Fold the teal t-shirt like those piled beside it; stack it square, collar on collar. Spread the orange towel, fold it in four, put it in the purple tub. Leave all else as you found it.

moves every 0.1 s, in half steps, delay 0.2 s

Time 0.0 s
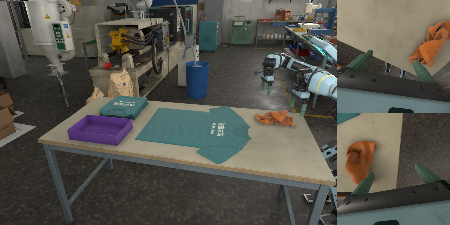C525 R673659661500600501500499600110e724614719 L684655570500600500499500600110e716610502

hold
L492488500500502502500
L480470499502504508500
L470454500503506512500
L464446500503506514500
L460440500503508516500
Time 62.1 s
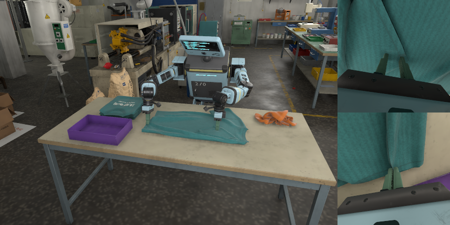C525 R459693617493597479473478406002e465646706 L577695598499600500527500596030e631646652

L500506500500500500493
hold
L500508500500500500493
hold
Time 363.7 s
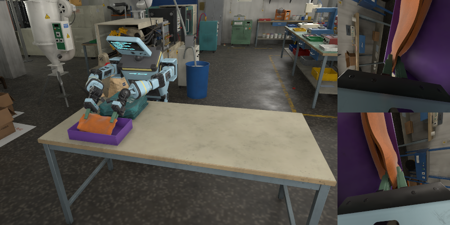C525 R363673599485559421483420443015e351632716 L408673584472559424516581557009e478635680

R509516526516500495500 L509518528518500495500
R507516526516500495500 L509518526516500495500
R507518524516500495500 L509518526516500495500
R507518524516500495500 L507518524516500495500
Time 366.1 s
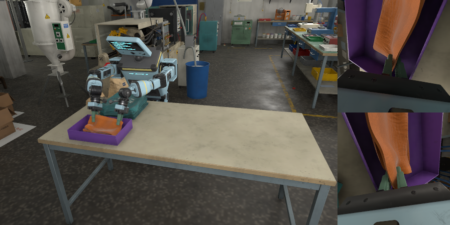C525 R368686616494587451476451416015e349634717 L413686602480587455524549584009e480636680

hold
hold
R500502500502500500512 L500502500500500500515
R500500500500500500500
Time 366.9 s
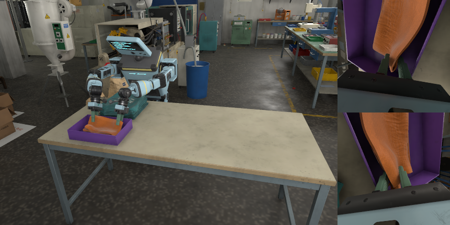C525 R368686616494587451476451416027e349633717 L413686602480587456524548584024e479636680

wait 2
R500492504502500500500 L502490504
R502484506 L504482506500500498503
R502476508502500498500 L504476506502498498500
R502476508504500498500 L502476508
R502474508 L502476508504500500500
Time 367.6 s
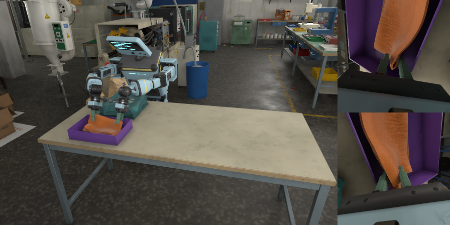C525 R368683617494588453476453415027e348631717 L413682603481588456524548585027e480634680

R506472508504500500500 L504474508
R504470508 L504470508502500498500
R504470508 L502468508e502476502
R502468508500500498500 L502468506e504476502
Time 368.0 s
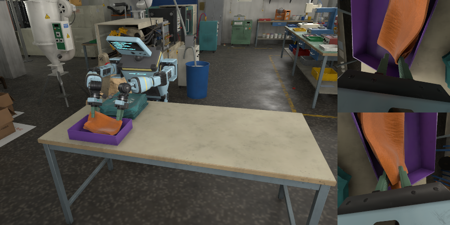C525 R369677619494589455476455414027e349628717 L414677605481589458524546586027e481631679

R502466508502500498503 L504468506502500500503e506480502
R502466508 L504468508
R504466506 L502466508
R504468508 L502468508
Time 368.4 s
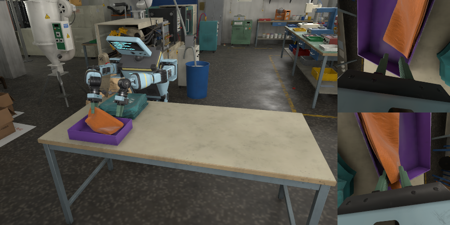C525 R369669621495590456476456414030e348624718 L414668607481589459524545586030e482626680

R503468510 L501468510
R501468510 L503468510
R501468512500500500503 L503468510500500500503
R503468512 L503468512
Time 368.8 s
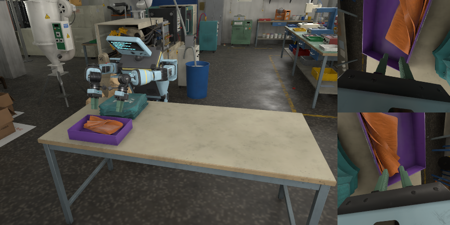C525 R370662623495590456476456414030e347621719 L415662609481589459524545586030e484622680

R503470512498500500504e491474510 L503470514498500500500
R505470512e491476512 L505470512
R503470514 L505472512498500500503
R503474514498500502500 L503472514
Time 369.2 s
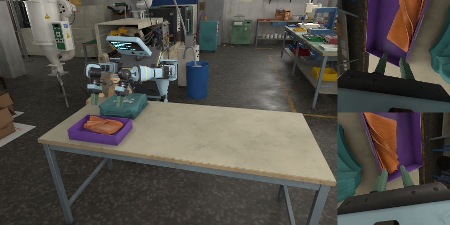C525 R370655625495589455476455414035e345616721 L416656611481589458524546586033e486619680

R503474512 L503474514
R505476514 L503476514e510480505
R503478514500500500504 L503478512498500500500
R503480512 L503480512
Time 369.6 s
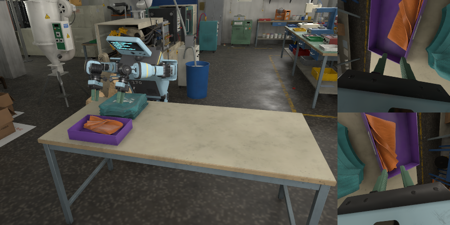C525 R371650628494589454476454415035e343613723 L416650614481588457524546585036e489615681

R503482510 L503482512500500500503
R504490506 L504490506
hold
hold
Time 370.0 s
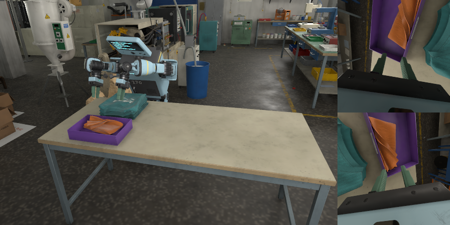C525 R372646631494588454476454415039e342611724 L417646617481588457524547585039e491613681

R500500500498500500500
hold
R498500500500500500500
hold
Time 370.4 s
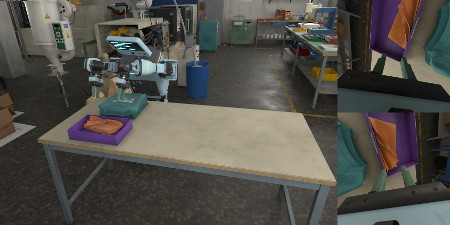C525 R372646631494588453476453415039e341611725 L417646616481588457524547585039e491613681

hold
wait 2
B500498500
B500495500
B499492500
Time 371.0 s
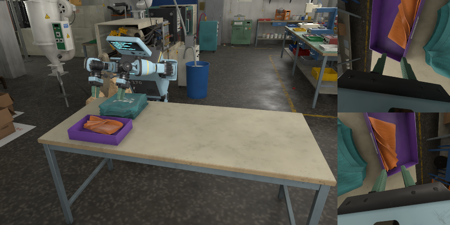C525 R372646631494588453476453415039e341611725 L417646616481588457524547585039e490613681

B498488500
B498485500
B498482500
L498500500 B498479500
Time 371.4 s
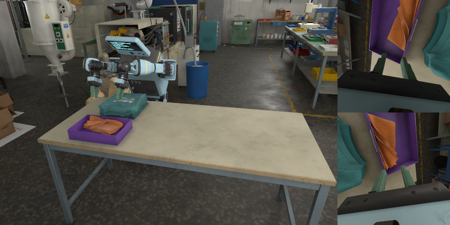C525 R368646632494588453476453415039e337611727 L414646618481588457524547585039e486613683

R500500500 B498476500
B497473500
B497471500
B496469500
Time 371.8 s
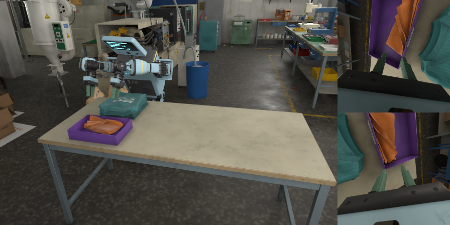C525 R359646636494588453476453415039e327611730 L404646621481588457524547585039e476613687

B496468500
B496466500
B496464500
B496462500
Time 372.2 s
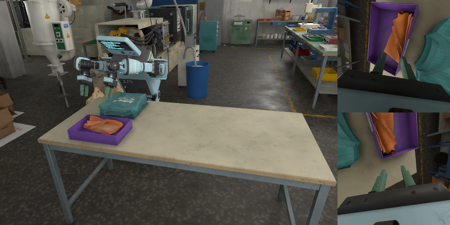C525 R346646641494588453476453415039e314611736 L391646627481588457524547585039e463613693

B496462500
B496461500
B496461500
B496461500
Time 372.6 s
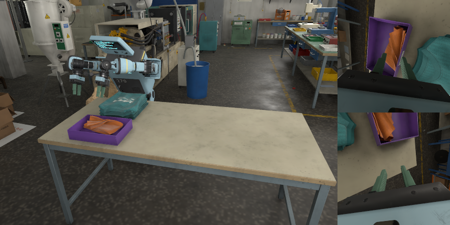C525 R331646647494588453476453415039e298611742 L376646633481588457524547585039e447613699

B496462500
B496462500
B496464500
B496465500
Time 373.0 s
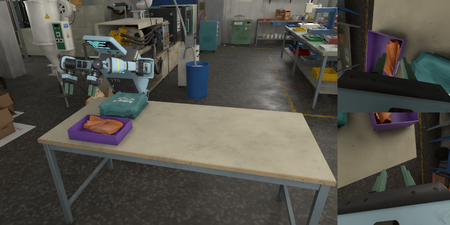C525 R315646653494588453476453415039e282611748 L360646639481588457524547585039e432613705

B496466500
B496468500
B496470500
B497473500
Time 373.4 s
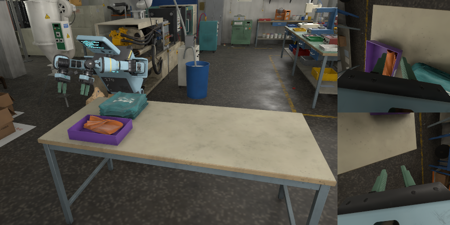C525 R300646659494588453476453415039e268611754 L346646645481588457524547585039e418613711

B498475500
B498477500
B498480500
B498484500
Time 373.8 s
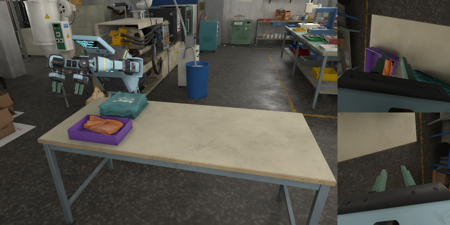C525 R289646664494588453476453415039e258611758 L335646650481588457524547585039e407613715

B498487500
B499490500
B499493500
hold
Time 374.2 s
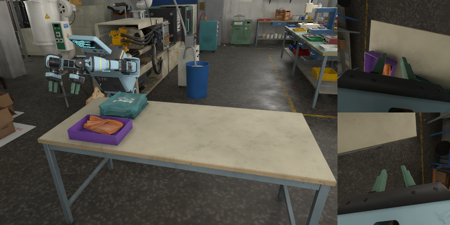C525 R283646666494588453476453415039e252611761 L328646652481588457524547585039e401613717

hold
hold
hold
hold
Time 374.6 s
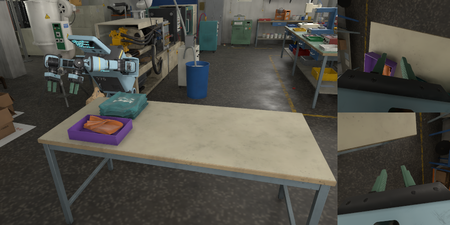C525 R282646667494588453476453415039e252611761 L327646653481588457524547585039e401613718

hold
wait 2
B500499501
B500497505
B500494511
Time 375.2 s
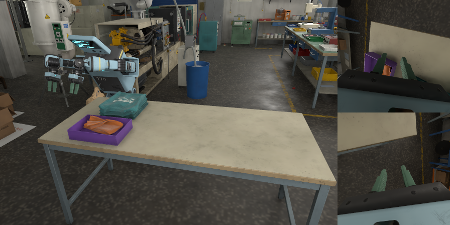C525 R282646667494588453476453415039e252611761 L327646653481588457524547585039e401613718

B500491517
B500489522
B500486528
B501483533
